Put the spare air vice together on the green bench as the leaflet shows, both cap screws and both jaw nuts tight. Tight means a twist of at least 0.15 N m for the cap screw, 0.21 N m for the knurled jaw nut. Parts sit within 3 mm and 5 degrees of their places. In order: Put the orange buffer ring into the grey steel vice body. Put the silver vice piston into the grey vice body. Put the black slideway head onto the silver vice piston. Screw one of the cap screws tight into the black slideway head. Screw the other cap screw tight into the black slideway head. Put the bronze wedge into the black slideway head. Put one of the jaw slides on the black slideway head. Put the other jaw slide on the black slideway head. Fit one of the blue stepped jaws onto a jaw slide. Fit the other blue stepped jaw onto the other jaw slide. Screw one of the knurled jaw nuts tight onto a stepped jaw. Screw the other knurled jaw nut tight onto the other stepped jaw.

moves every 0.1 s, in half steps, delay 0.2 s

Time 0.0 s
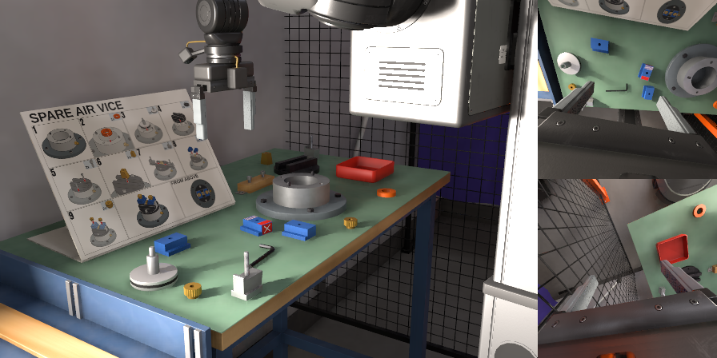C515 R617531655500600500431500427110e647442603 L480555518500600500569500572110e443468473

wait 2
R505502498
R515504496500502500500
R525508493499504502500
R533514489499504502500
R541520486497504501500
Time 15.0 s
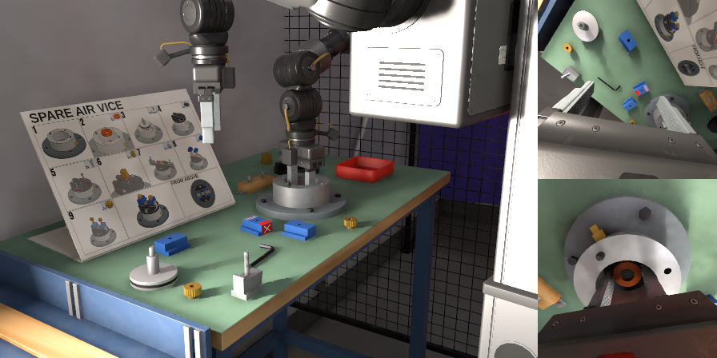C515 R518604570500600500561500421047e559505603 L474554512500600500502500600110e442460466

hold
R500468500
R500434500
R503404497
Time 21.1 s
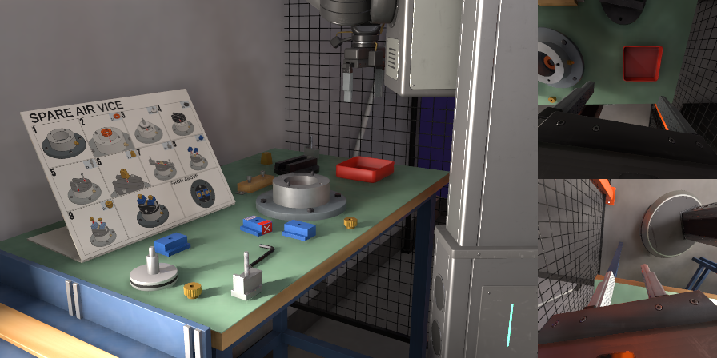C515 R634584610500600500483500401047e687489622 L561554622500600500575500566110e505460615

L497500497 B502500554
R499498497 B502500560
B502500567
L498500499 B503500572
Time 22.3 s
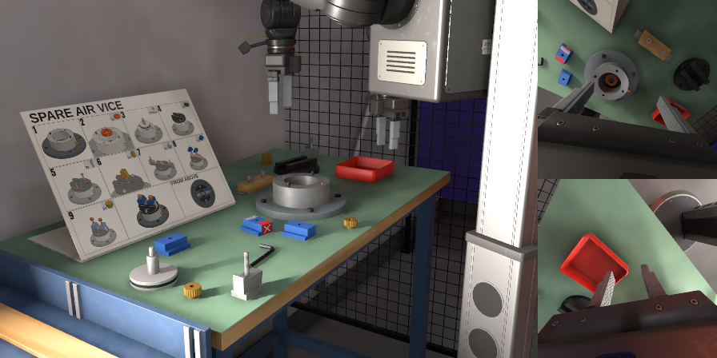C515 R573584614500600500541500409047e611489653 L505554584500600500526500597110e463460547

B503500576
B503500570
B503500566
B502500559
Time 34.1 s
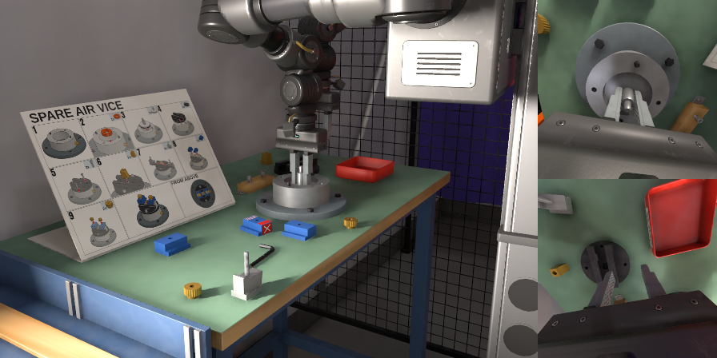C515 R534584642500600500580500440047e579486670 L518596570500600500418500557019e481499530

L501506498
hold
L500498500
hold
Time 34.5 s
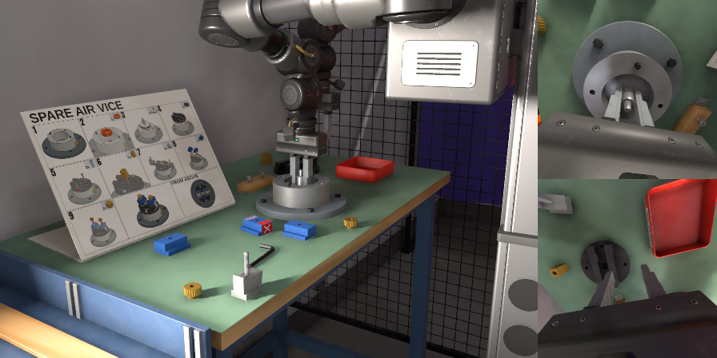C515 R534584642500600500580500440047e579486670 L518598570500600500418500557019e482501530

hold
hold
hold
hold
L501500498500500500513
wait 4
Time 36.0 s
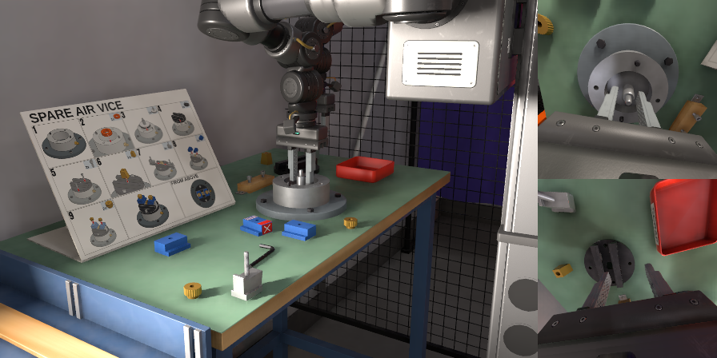C515 R529586644500600500578500437067e576487669 L518591570500600500418500557032e481496530

R481544509502510501500 L449464407e452448422
R495526502 L442488393
R498512499 L439500392
L437504391
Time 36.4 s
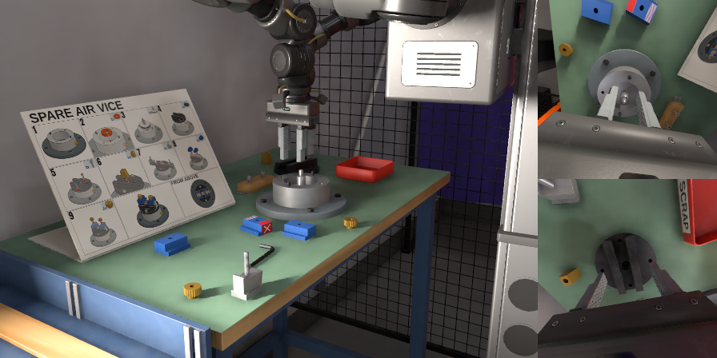C515 R521596649501600500572499430076e569494666 L511578559500600500418500557032e473482520

L439504392
L439502392
L439502392
L439504392e482498372
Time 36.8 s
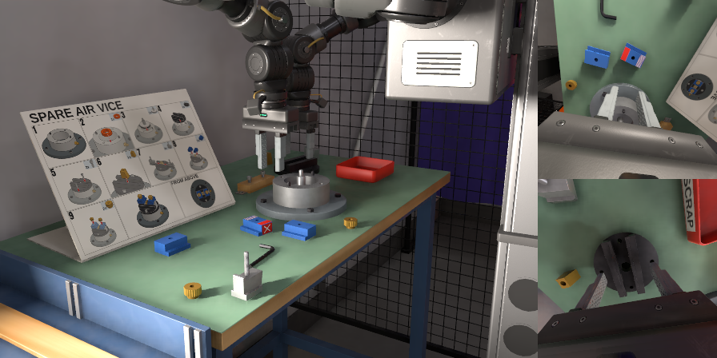C515 R520598649500600500571500430076e569495666 L499578538500600501418500557032e463481498

L440506394e490494371
L447510407e497512378
L455516423
L470528445
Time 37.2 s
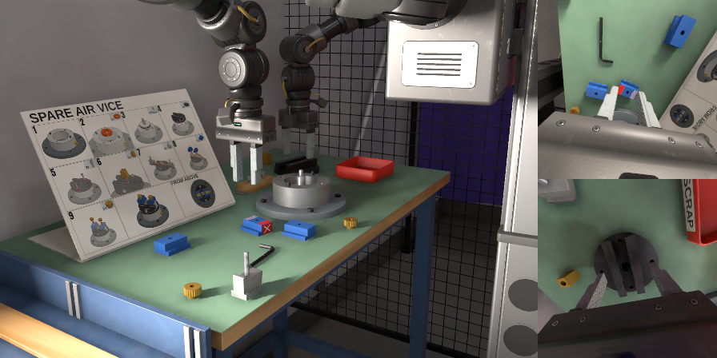C515 R520597649500600500571500430076e569495666 L487579518500600500418500557032e458481472

L481528470
L492522488
L497508497499500502500
L500502500
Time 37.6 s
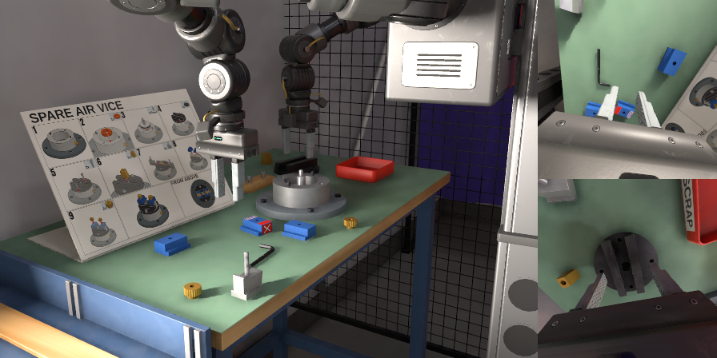C515 R520597649500600500571500430076e569495666 L480584506500600500418500557032e459486457

hold
hold
hold
hold
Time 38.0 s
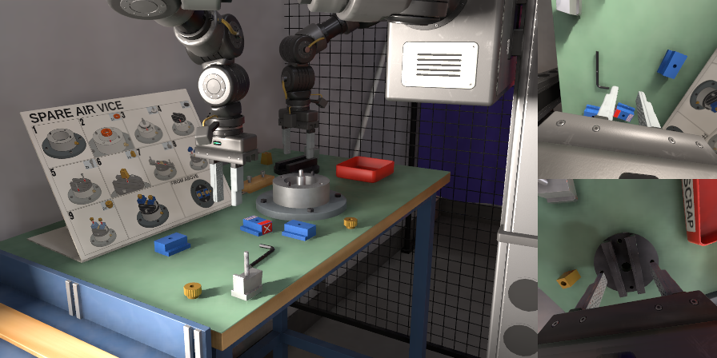C515 R521597649500600500571500430076e569495666 L480585506499600500418500557032e459487457

hold
R496514500
R492528499
R492536499500502500500
R496532500
R500522500
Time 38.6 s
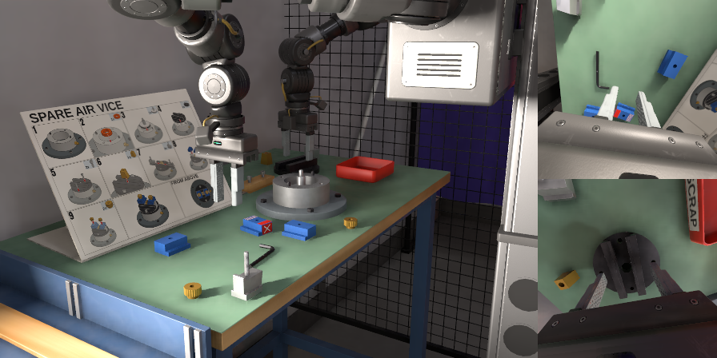C515 R520600649500600500571500430076e568497665 L480585505499600500418500557032e459487457

R502512501
hold
R500502500
hold
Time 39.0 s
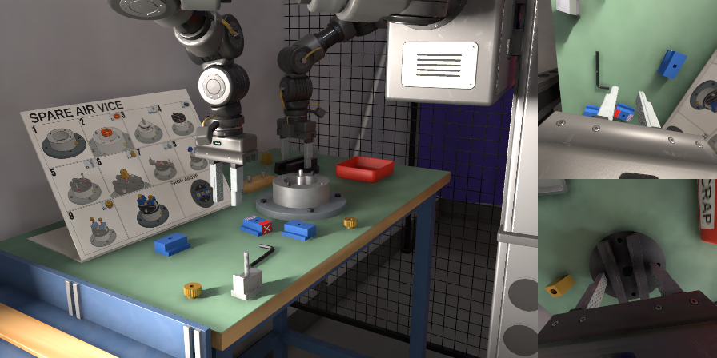C515 R519605649500600500571500429076e567500664 L480585506499600500418500557032e459487457

R498500499500500500466
hold
hold
hold
hold
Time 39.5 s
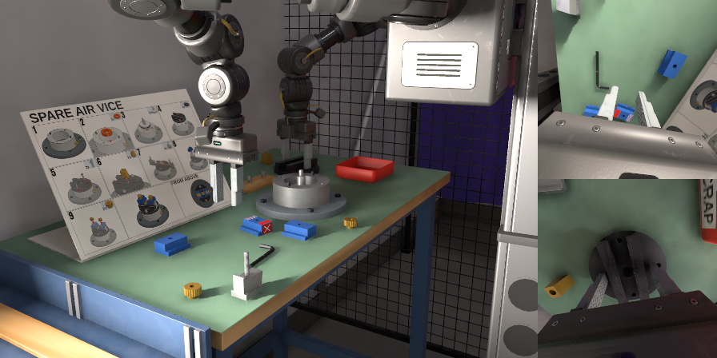C515 R519605649500600500571500429066e567501664 L480585506499600500418500557032e459487457

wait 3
R500468500e505472504
R500436496500498500500e508454508
R498402479501496503500e509434510
R500382456501494503500e507424505
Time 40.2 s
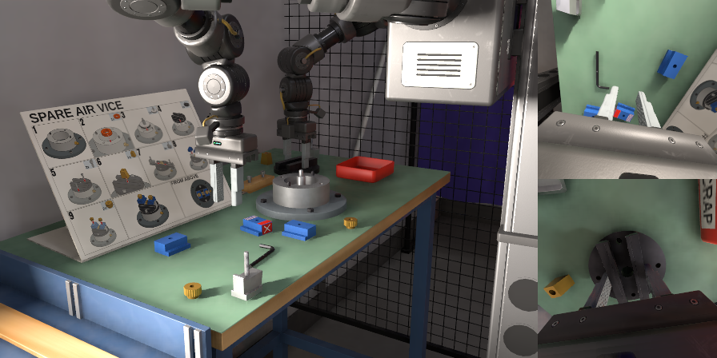C515 R519605649501600500571499429056e567500664 L480585506500600500418500557032e459487457

R500392426501492503500
R496418404500492500500
R496452391
R495468388500494500500
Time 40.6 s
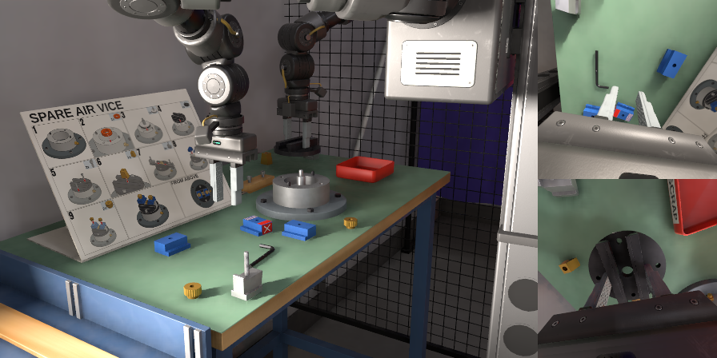C515 R519587642500600500573501431056e567488665 L480585506500600500418500557032e459487457

R499474384500492500500
R502474383499492502500e440486452
R502474383500494500500e437486446
R499476384500494500500e434486438
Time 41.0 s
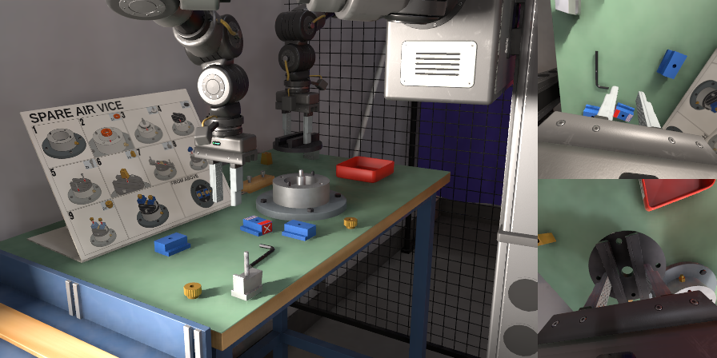C515 R518582621500600500576500435056e558486659 L480585506500600500418500557032e459487457

R498476385500492500500e434488431
R499478384e435482425
R501478384500494500500e435468414
R503480390500494500500e440466408
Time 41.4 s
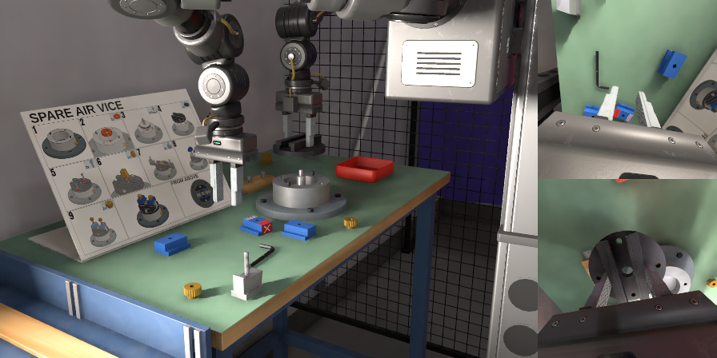C515 R518579599500600501578500438056e545484647 L480585506500600500418500557032e459487457

R502486402500492500500e451480417
R502496418e462498433
R500508445
R500514470499498502500 L502498501
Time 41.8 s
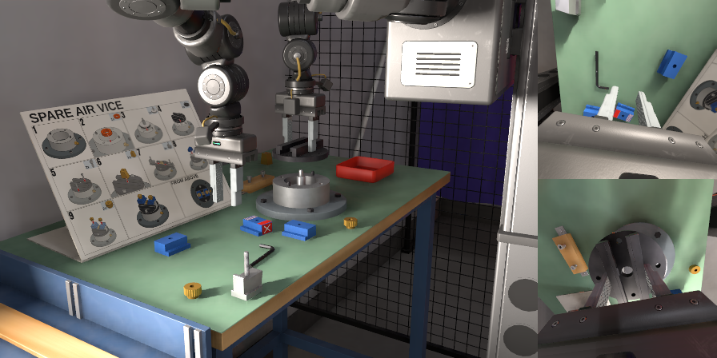C515 R518577578500600501581500441056e533481630 L480585506500600500418500557032e459487457

R502508490
hold
R503490499
hold
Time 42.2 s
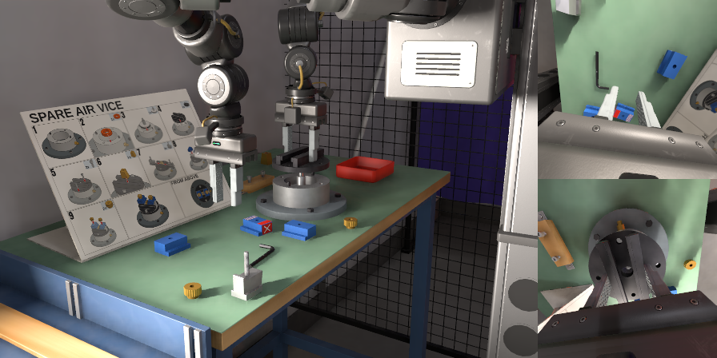C515 R518581570499600500582501442056e529484623 L480585506500600500418500557032e459487457

hold
hold
hold
hold
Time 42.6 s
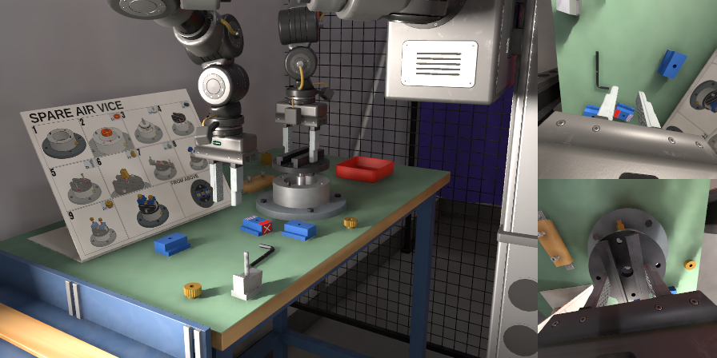C515 R518581570499600500582501442056e529485623 L480585505500600500418500557032e459487457

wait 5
R503488499
hold
hold
R503488499
hold
hold
R503492499
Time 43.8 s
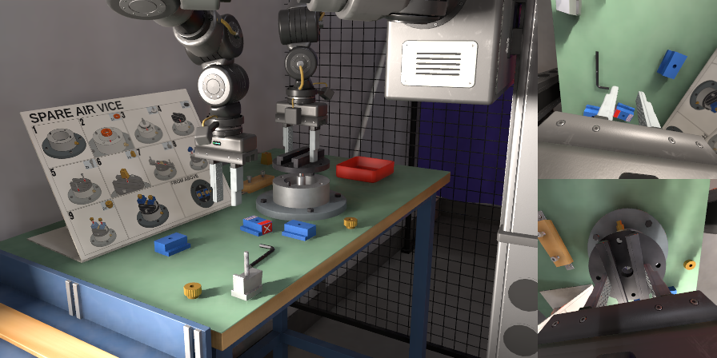C515 R518581570499600500582501442056e529484623 L480585506500600500418500557032e459487457

R502496496501498498500
R502500496
R502500496
R501500498
R503500499
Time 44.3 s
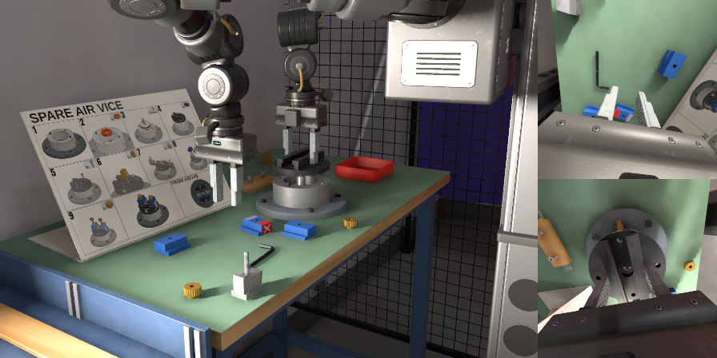C515 R518582570500600500582500443056e529485623 L480585506500600500418500557032e459487457

R502500501
R503500499
R501500498
R501500498
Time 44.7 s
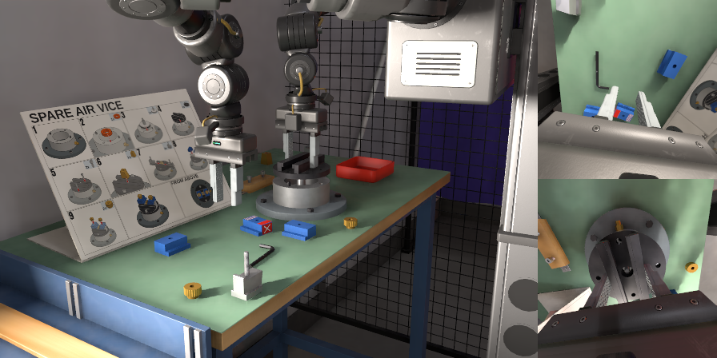C515 R518584570500600500582500443056e529487622 L480585506500600500418500557032e459487457

R503500499
R503500499
R503500499
R500500500
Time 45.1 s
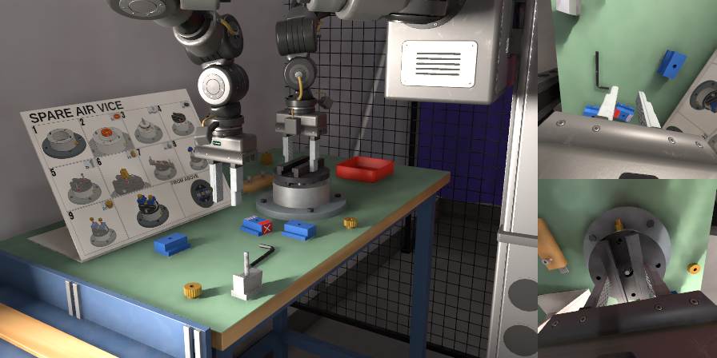C515 R518587570500600500582500443056e528489622 L480585506500600500418500557032e459487457

R503502499
R503502499
R503498499
hold
